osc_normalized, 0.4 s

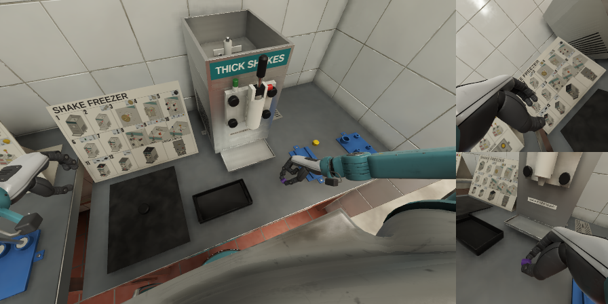R 321 -314 780, -7 50 -87, 99 13 0, 3, tips 15 32 124, 16 57 126, 7 44 64. L 449 278 968, 31 -5 -95, -94 16 -31, 36, tips 16 -21 124, 24 -72 125, 6 -72 125. Base. Camera 139 -25 1343, 53 -20 -82, -35 -94 0

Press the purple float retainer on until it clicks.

[-0.003, 0.013, 0.102, -0.455, -0.060, 0.007, 1.00, 0.001, 0.008, -0.002, 0.003, -0.008, -0.002, 0.000, 0.007, -0.005, 0.000, 0.000, 0.000, 0.000, 0.000, 0.000, 0.26, 0.000, 0.000, 0.000, 0.000, 0.000, 0.000, 0.000, 0.000, 0.000, 0.000, 0.000, 0.000]
